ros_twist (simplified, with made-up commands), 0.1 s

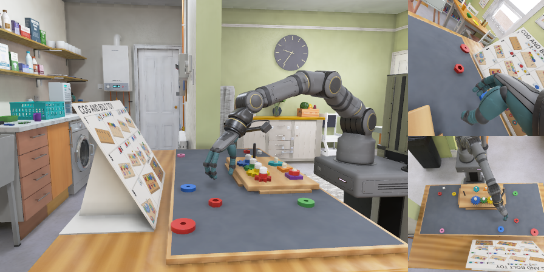R 633 281 60, 0 0 -100, 87 49 0, 45, tips 12 10 104, 17 68 106, 3 68 105. Base. Camera 753 986 265, -10 -98 -14, -100 10 1

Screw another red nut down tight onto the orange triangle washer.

twist: {linear: {x: -0.007, y: -0.016, z: 0.009}, angular: {x: 0.02, y: -0.01, z: 0.00}}
gripper: {position: 0.046}
thumb: {thumb_x: 0.000, thumb_y: 0.000, thumb_z: 0.000}
index: {index_x: 0.000, index_y: 0.000, index_z: 0.000}
middle: {middle_x: 0.000, middle_y: 0.000, middle_z: 0.000}
cmd_vel: {linear: {x: 0.029, y: 0.083}, angular: {z: 0.00}}
